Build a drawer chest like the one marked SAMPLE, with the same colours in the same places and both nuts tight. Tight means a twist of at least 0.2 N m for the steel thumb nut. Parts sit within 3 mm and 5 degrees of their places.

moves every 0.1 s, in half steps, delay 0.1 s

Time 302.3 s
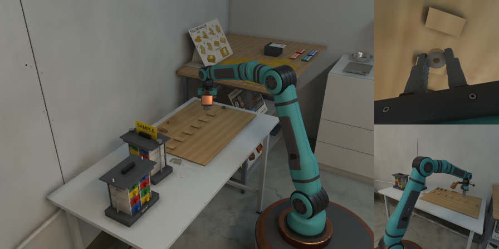C528 R524739735500600500600500500024

R452458369500472502500
R453456369500472502500
R455456371498472502500
R456456370498472500500
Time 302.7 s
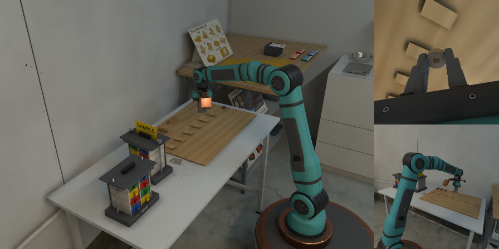C528 R515732713500600501599500516024

R455456372498474500500
R456456371500474500500
R457454370500472500500
R459452370499472502500
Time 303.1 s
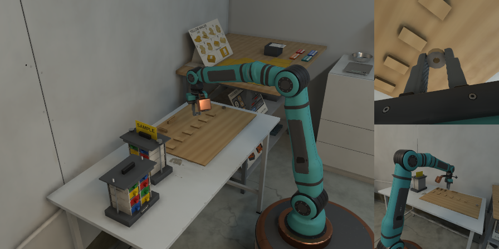C528 R508725691500600500595500532024

R460452371497472501500
R461452369497472501500
R461452370498472499500
R459452369500472500500
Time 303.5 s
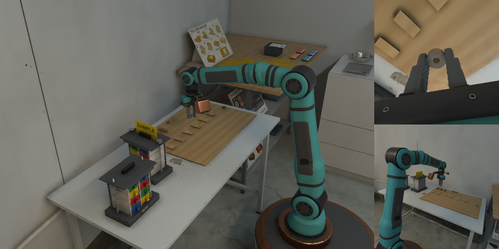C528 R500718669500600500588500548024

R461452370500472500500
R458452370499472502500
R458454370497472501500
R455456369497474500500
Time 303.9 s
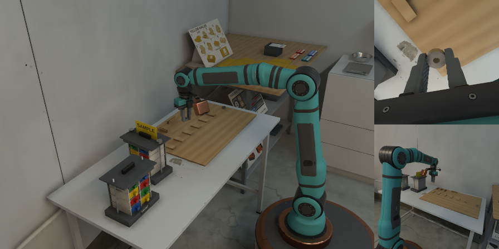C528 R493710647500600501579500562024

R453458371499472502500
R449462370500472500500
R449464371500472500500
R445466370499472501500
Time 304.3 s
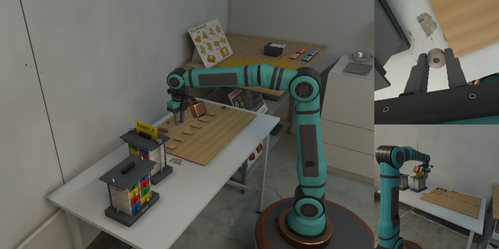C528 R485703625500600501568499574024

R443468372499472501500
R441470373498472501500
R438474374498472501500
R438478373497472499500
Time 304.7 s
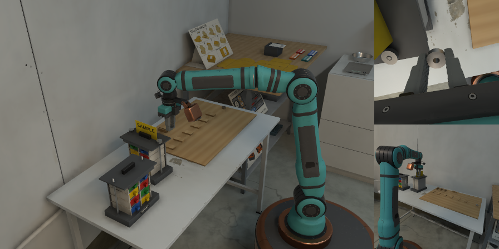C528 R475698603500600501554500584024

R435478373498472501500
R434482374498474501500
R434482374500472500500
R434484376500472500500
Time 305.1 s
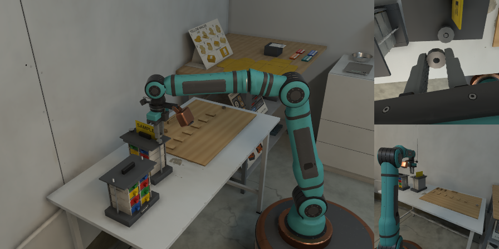C528 R464695581500600500540500592024

R433486376498472501500
R432488378498472501500
R431490377498472501500
R431494378498472501500
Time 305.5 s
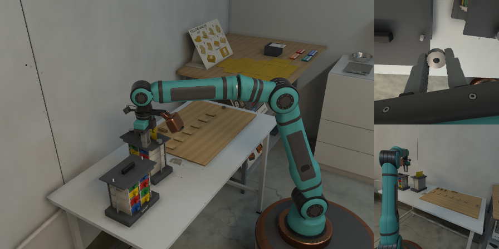C528 R452693560500600500524500597024

R431498378498474502500
R431504378498474502500
R432508380500472502500
R438522392500474500500
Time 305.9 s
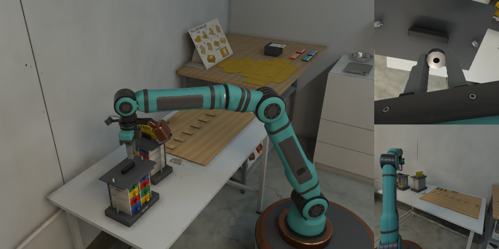C528 R440693539500600500508500600024

R450532411500478500500
R467538443498484500500
R484536470
R496524490
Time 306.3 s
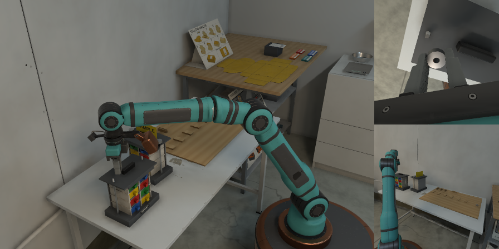C528 R431699524500600500496500600024

hold
hold
hold
hold
hold
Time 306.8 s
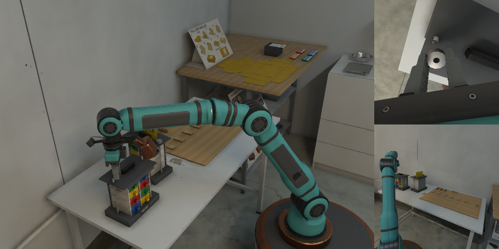C528 R431702523500600500495500600024

R502496504
R504496506
hold
hold
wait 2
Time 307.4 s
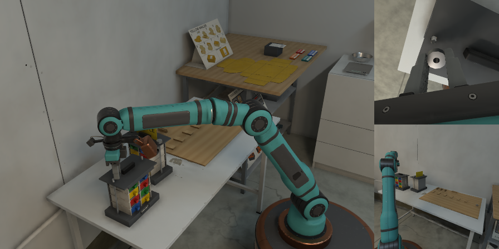C528 R431702524500600500495500600024

R486502501
R472506499
R472510499
R486510499
R498508502
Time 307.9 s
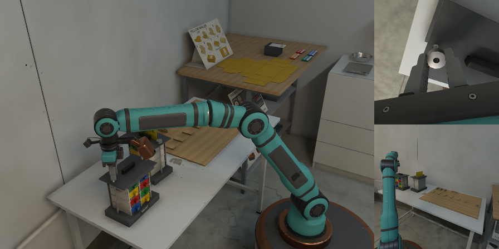C528 R427703523501600500495500600024

R504506502
R502506502
hold
hold
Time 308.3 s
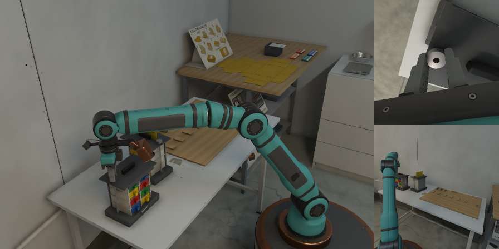C528 R427705523500600500495500600024

hold
R502500502
R502504502
R502508502
R504506502500508500500
